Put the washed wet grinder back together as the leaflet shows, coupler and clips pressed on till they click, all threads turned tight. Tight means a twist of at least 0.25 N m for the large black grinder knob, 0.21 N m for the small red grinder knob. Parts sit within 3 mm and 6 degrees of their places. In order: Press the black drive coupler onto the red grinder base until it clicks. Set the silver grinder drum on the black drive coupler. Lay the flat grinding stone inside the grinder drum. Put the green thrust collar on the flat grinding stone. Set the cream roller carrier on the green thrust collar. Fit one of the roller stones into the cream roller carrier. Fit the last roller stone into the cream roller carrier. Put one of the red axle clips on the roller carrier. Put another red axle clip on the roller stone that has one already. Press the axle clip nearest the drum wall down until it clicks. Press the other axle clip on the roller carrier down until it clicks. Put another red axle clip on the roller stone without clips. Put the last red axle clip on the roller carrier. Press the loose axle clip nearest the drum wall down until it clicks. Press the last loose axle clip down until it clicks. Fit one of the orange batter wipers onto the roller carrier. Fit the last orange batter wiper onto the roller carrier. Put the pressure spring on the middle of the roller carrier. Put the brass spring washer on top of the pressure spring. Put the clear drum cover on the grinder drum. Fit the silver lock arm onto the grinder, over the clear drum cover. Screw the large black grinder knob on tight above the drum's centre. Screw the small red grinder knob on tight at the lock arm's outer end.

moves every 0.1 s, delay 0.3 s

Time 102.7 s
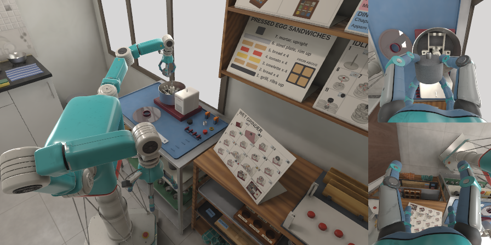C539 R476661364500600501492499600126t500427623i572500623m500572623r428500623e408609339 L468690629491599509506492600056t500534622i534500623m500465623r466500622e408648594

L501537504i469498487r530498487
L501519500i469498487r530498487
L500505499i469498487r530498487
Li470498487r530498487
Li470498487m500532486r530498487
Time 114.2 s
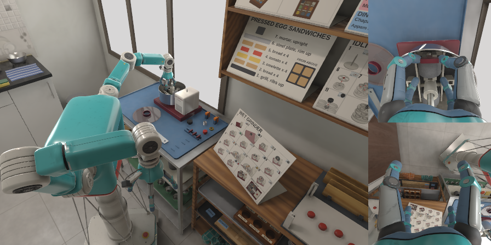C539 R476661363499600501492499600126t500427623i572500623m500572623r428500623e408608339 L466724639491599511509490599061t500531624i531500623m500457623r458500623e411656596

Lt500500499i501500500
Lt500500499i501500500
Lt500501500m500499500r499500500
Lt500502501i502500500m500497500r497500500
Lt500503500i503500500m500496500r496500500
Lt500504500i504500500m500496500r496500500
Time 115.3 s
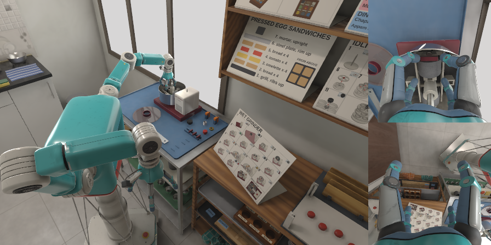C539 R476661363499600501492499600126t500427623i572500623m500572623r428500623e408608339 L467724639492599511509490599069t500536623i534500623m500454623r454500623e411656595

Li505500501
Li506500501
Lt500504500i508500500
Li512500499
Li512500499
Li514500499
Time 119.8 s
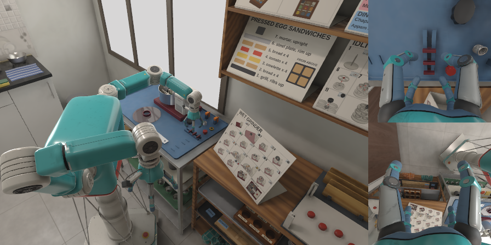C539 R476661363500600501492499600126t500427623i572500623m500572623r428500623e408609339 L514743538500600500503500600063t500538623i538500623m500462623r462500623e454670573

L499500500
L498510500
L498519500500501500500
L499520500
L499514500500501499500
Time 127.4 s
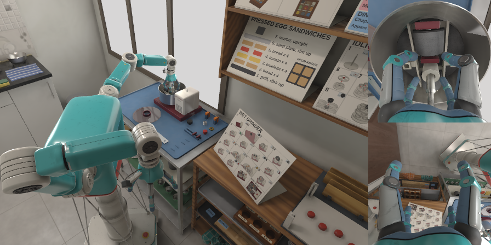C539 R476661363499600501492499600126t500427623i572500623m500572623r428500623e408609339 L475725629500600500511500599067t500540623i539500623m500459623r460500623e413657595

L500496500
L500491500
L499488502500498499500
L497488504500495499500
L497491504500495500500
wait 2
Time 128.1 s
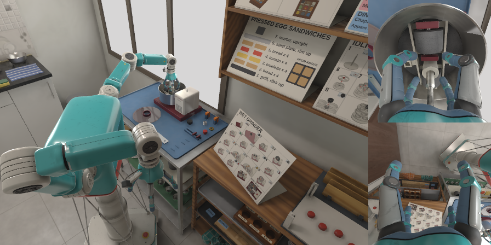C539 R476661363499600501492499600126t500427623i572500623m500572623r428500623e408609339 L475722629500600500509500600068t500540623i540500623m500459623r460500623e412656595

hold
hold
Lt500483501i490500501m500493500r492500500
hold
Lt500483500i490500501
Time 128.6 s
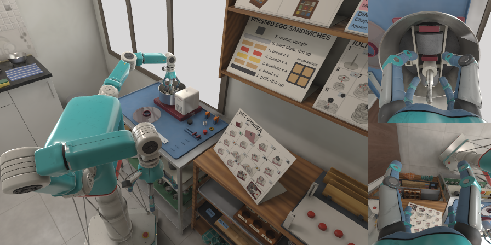C539 R476661363499600501492499600126t500427623i572500623m500572623r428500623e408609339 L474720630500600500506500600068t500540623i540500623m500459623r460500623e412656595

Lt500492499i489500500
Li488500499
Li491500499
hold
hold
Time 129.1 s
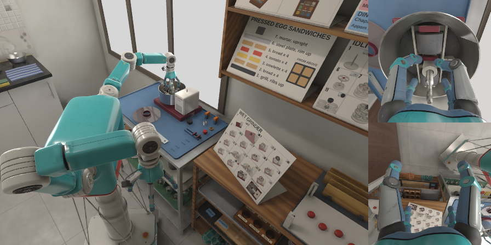C539 R476661363499600501492499600126t500427623i572500623m500572623r428500623e408609339 L474720630500600500506500600054t500520623i525500624m500453623r452500623e412656595

hold
L492499509505500505500
L484500518510499509500
L480501522513499511500
L480502522513500512500
L486506515509500508500
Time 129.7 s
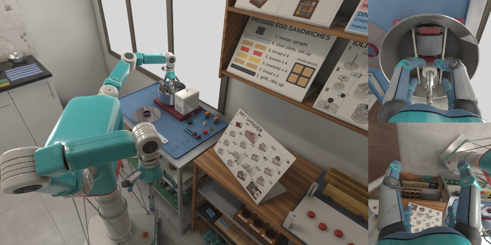C539 R476661363499600501492499600126t500427623i572500623m500572623r428500623e408609339 L472720633495600505506496600054t500520623i520500623m500452623r452500623e412656595

L493509507505500504500
L497506502
hold
hold
L500501500t500499500
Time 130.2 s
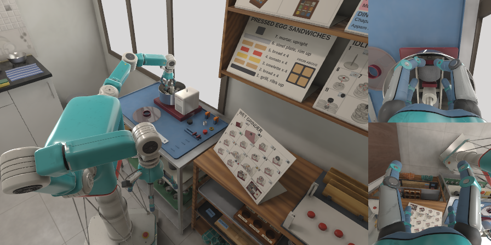C539 R476661363499600501492499600126t500427623i572500623m500572623r428500623e408609339 L465723641481596521507480598054t500520623i520500623m500452623r452500623e413657595

hold
L500503499
L501506499
L501512499499501499500t500498500
L501519499
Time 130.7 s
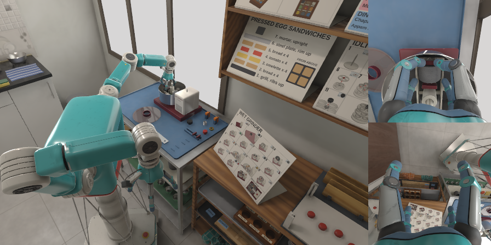C539 R476661363500600501492499600126t500427623i572500623m500572623r428500623e408609339 L465723641481596521507480598054t500520623i520500623m500452623r452500623e413657595

L500520499t500499500
Li499500502
Li496500502
Li493500501
L500517499i492500501
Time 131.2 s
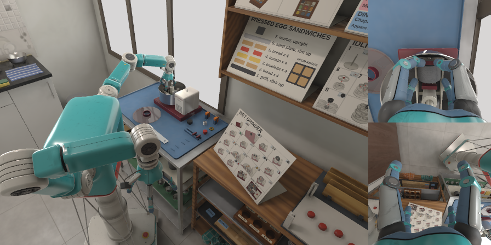C539 R475661362500600501492499600126t500427623i572500623m500572623r428500623e408609339 L465724641482596523507478597054t500520623i521500621m500452623r452500623e413658595

L500508500497500500500t500499501
L501499499
L506492494494499496500t500499500i501500501
L512488487491499491500t500500499i503500500
L517489480488499488500i505500500
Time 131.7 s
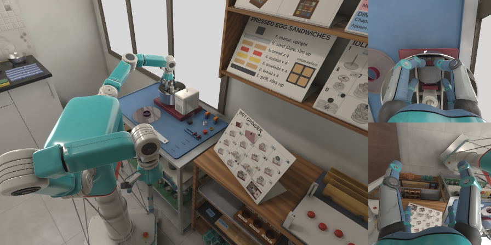C539 R476661363500600501492499600126t500427623i572500623m500572623r428500623e408609339 L465724641481596522508479597055t500520623i519500622m500452623r452500623e413658595

L520494477486500487500i502500500
L515502484489500490500
L507507492494500495500i499500500
L502508497498498498500
L500507499500497500500
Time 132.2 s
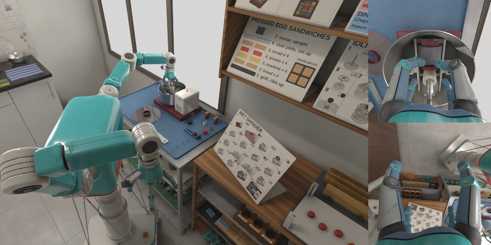C539 R476661363500600501492499600126t500427623i572500623m500572623r428500623e408609339 L473720632498600503505497600054t500520623i521500623m500452623r452500623e412657595

L501512499500498500500t500500501
L501517499
L501517499i499500501
Lt500499502i499500502
L501517499i497500502
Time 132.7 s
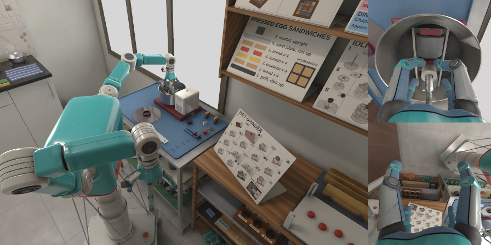C539 R476661363500600501492499600126t500427623i572500623m500572623r428500623e408609339 L474722631501600501501499600054t500520623i520500622m500452623r452500623e412657595

Li495500501
L501516499t500500501i499500501
L501507499t500500499i500500499
L501495499498502501500t500501500i501500500m500499500r499500500
L500482499498503501500t500502500i503500500m500497500r497500500
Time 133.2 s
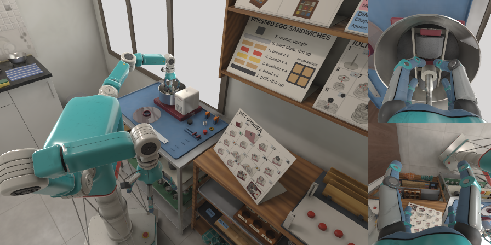C539 R475661363500600501492499600126t500427623i572500623m500572623r428500623e408609339 L474722631501600502501498600054t500520624i520500623m500452623r452500623e412657595

L499470498499504500500t500506500i507500500m500495500r495500500
L503465491499508499500t500518499i517500500m500493500r493500500
L510465483499515499500m500496500r497500500
L519469470500526499500m500501500r501500500
L526475457500535499500i505500500m500504500r504500500e510492496
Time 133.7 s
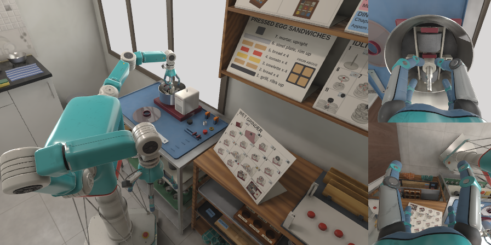C539 R476661363500600501492499600126t500427623i572500623m500572623r428500623e408609339 L475712629501600500509500600066t500527624i527500623m500448623r448500623e411655595

L530481450499541499500t500501500m500506499r506500500e516492494
L531486450499542498500m500506499r507500500e519497494
L532489449500543497500m500507500r507500500e521500494
L531490449500543497500m500507500r507500500
L531491449500544497500m500507500r507500500
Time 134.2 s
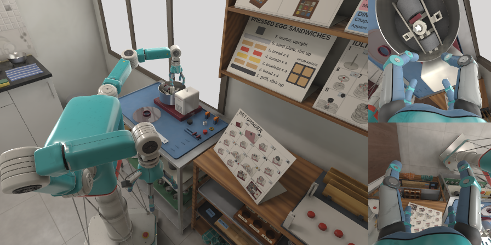C539 R476661363500600501492499600126t500427623i572500623m500572623r428500623e408608339 L487701610502600498561501580074t500538623i537500623m500451623r451500623e416651593

L530494449500544497500m500506500r506500500
L529498447500546496500
L527504447501549496500
L522513448501551495500
L517522450501552495500e520509489
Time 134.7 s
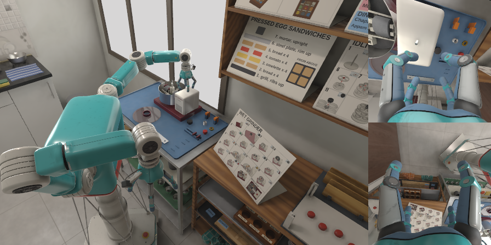C539 R476661363499600501492499600126t500427623i572500623m500572623r428500623e408608339 L506697580505600495600496501064t500538623i537500623m500461623r461500623e432652587

L509532455502551494500
L503540460502548494500
L497547466501545495500
L494552470501541495500
L494554474502536495500
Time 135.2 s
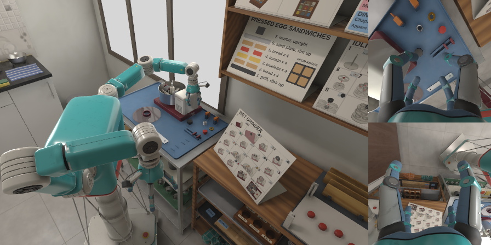C539 R476661363499600501492499600126t500427623i572500623m500572623r428500623e408609339 L515712554508599493559489420064t500538623i537500623m500461623r461500623e442659582

L495552478502531496500
L496544485501521497500
L497534492500512498500
L499518498500505499500
L499505500
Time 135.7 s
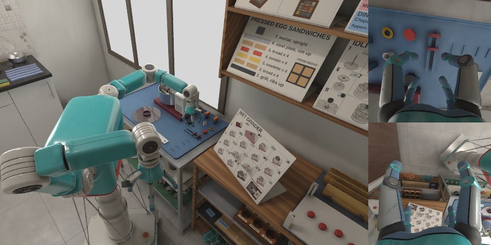C539 R476661363499600501492499600126t500427623i572500623m500572623r428500623e408609339 L512739541509599490500490401064t500538623i538500623m500461623r461500623e446672581

hold
hold
L500510500
L500521500
L499521500500501500500
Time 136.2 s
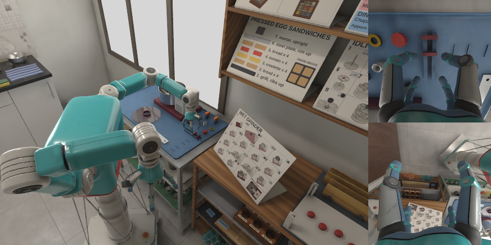C539 R476661363499600501492499600126t500427623i572500623m500572623r428500623e408609339 L512744540509599490496490401064t500538623i538500623m500461623r461500623e446674581

L500513500
L499506499
hold
hold
hold
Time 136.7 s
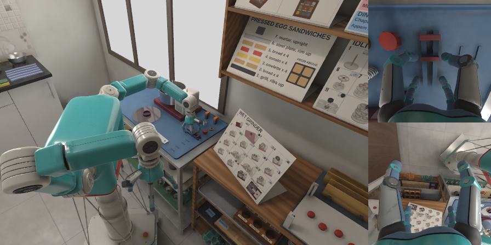C539 R476661363499600501492499600126t500427623i572500623m500572623r428500623e408609339 L512753540509599490495490401064t500538623i538500623m500461623r461500623e447679580

Lt500493500i494500500m500496500r496500500
hold
Lm500496500r496500500
hold
Li498500501
Lt500498500i497500501
Li496500501
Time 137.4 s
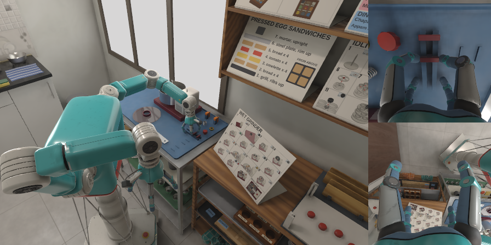C539 R476661363499600501492499600126t500427623i572500623m500572623r428500623e408609339 L512753540509599490495490401061t500532623i533500623m500458623r458500623e447679580

Lt500497500i495500500
hold
Lt500497500i496500498
hold
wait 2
L500489500
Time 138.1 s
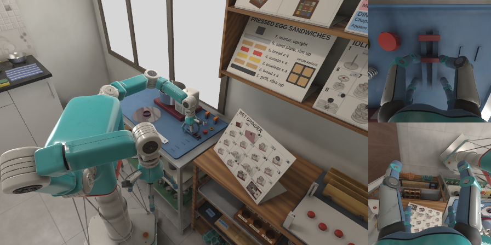C539 R476661363499600501492499600126t500427623i572500623m500572623r428500623e408609339 L512753540509599490495490401061t500531624i531500624m500457623r457500623e447679580

L499477501e499485502
L497462504
L493452508
L487446514
L483444520
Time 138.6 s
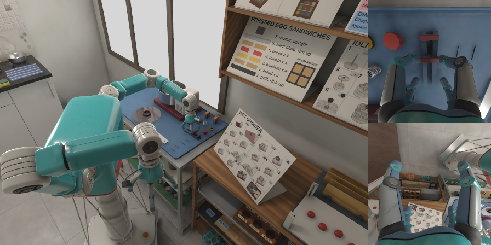C539 R476661364499600501492499600126t500427623i572500623m500572623r428500623e408609339 L512749540509599489495490401060t500531624i531500623m500457623r457500623e447676580

L479446525
L476449529
L475452534
L475455538
L477461543
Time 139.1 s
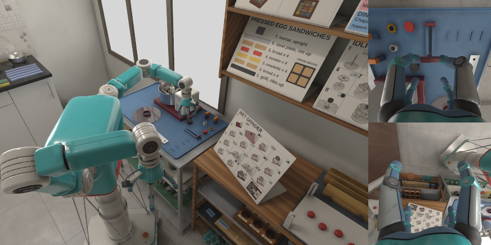C539 R476661363499600501492499600126t500427623i572500623m500572623r428500623e408609339 L504719550510599490495490401060t500531624i531500623m500457623r457500623e432659589

L479467548
L482475554
L485484558501500500500
L489493561
L493500561
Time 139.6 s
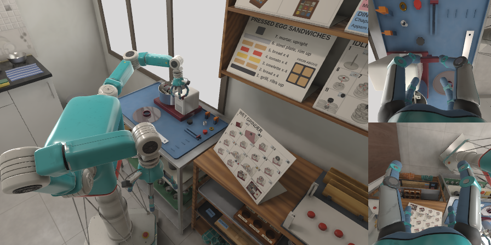C539 R476661363499600501492499600126t500427623i572500623m500572623r428500623e408609339 L491698573510599489495490401060t500531624i531500623m500457623r457500623e414652594

L494511560500500500500
L495521556
L496535546e507508501
L497546534
L499544520
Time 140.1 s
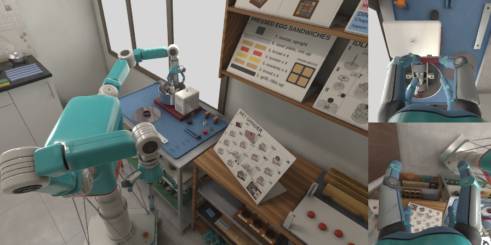C539 R476661363500600501492499600126t500427623i572500623m500572623r428500623e408609339 L486697603510599490495490401060t500531624i531500623m500457623r457500623e411652595

L499536509
L499520502
L499506500
hold
hold
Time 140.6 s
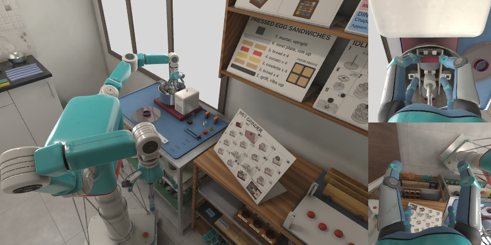C539 R476661364500600501492499600126t500427623i572500623m500572623r428500623e408608339 L485718619509599490495490401060t500531624i531500623m500457623r457500623e414658595

L500500499500501500500
L501501498500503500500
L501503498500503500500
L500504499
L499505500
L499504500
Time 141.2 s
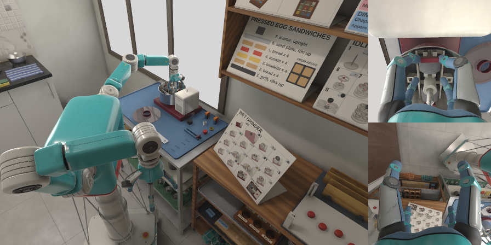C539 R476661363499600501492499600126t500427623i572500623m500572623r428500623e408608339 L485721618509599490493490401060t500531624i531500623m500457623r457500623e414659595

L500502499
hold
hold
hold
Lt500500499i501500500
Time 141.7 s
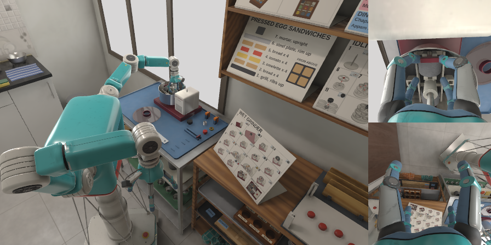C539 R476661363499600501492499600126t500427623i572500623m500572623r428500623e408608339 L485723618509599490492490401060t500531624i531500623m500457623r457500623e415660595

Lt500501500i499500500
Lt500501500i501500500m500498500r498500500
Lt500502500i502500500m500497500r497500500
Lt500504500i504500500m500495500r495500500
Lt500508500i508500500
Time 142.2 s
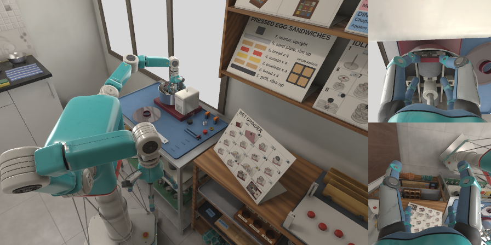C539 R476661363499600501492499600126t500427623i572500623m500572623r428500623e408608339 L485723618509599490492490401062t500532624i532500623m500457623r457500623e415660595

Lm500499500r499500500
Lm500503500r503500500
L500499500i505500500m500505500r505500500
Lt500500499i505500500m500506500r506500500
Lt500496499i499500500
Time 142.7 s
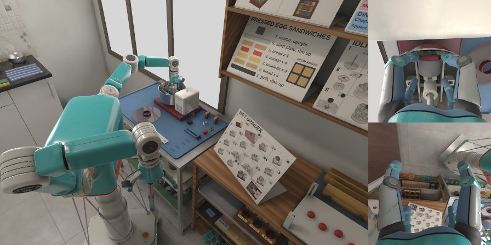C539 R476661363500600501492499600126t500427623i572500623m500572623r428500623e408608339 L485723618509599490492490401073t500539624i536500623m500453623r453500623e415660595

Lt500500499i504500500
Lt500501500i505500500
hold
L500498500t500498500i503500500m500503500r503500500
L500489500t500494499i493500499m500508499r508500499
L500478499t500487497i482500496m500518496r519500496
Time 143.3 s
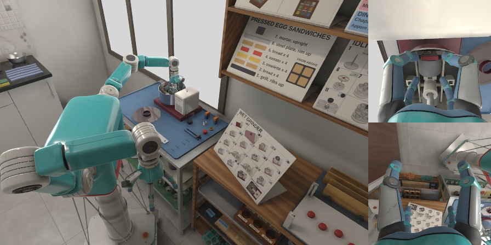C539 R476661363500600501492499600126t500427623i572500623m500572623r428500623e408608339 L485723618509599490492490401067t500540623i537500623m500459623r459500623e415660595

L499468497t500500501i501500500m500500501r500500501
L499462491501500501500m500495501r495500501
L501458476
L503460459502499501500t500503500i505500501
L504468447502499502500r498500500
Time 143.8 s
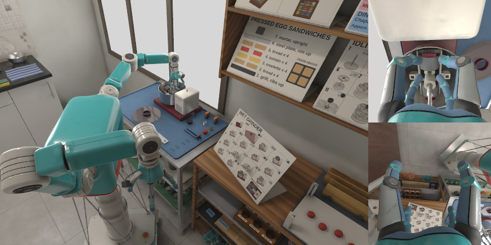C539 R476661364499600501492499600126t500427623i572500623m500572623r428500623e408608339 L485711616509599490492491401056t500535623i533500622m500466623r466500623e413656595

L504478441
L506488438501500502500
L509495438501499502500
L514503439501499502500e525499493
L518510441501499501500
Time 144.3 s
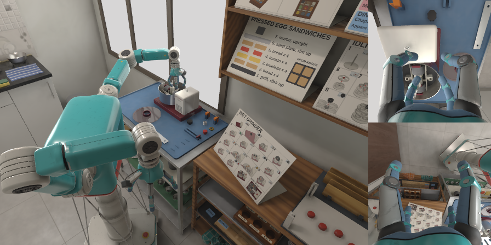C539 R476661363499600501492499600126t500427623i572500623m500572623r428500623e408608339 L488697589506600493493494400063t500538623i538500623m500462623r462500623e413652594

L522518444501499501500
L526525448501499501500
L529531454501500501500
L530536459501500501500
L529540462501499501500
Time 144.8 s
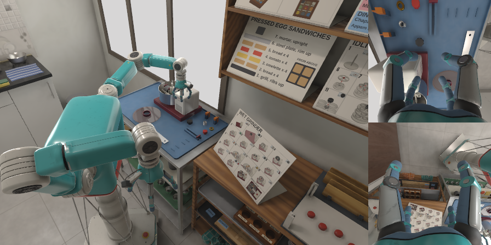C539 R476661363500600501492499600126t500427623i572500623m500572623r428500623e408609339 L498703560504600496495496400063t500538623i538500623m500462623r462500623e426653590

L528543465501499501500
L525548470502499501500
L520550475
L512546484501499500500
L506536492501500500500
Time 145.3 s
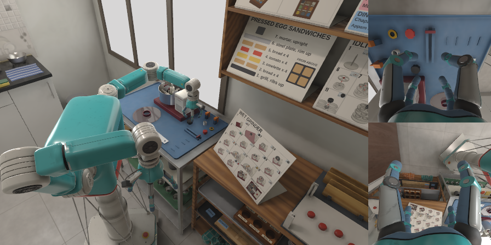C539 R476661363500600501492499600126t500427623i572500623m500572623r428500623e407609339 L514725539501600498496498400063t500538623i538500623m500462623r462500623e449664578

L502520497
hold
hold
hold
hold
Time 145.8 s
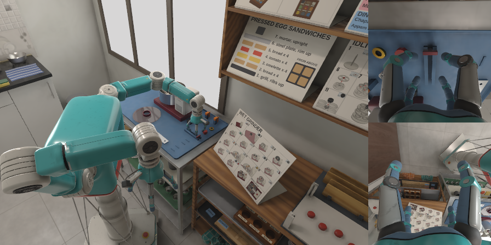C539 R476661363499600501492499600126t500427623i572500623m500572623r428500623e408609339 L519744533500600500496500400063t500538623i538500623m500462623r462500623e458676569

L499510500500501500500
L498520501500502500500
L498520501
L499513500
L499506499
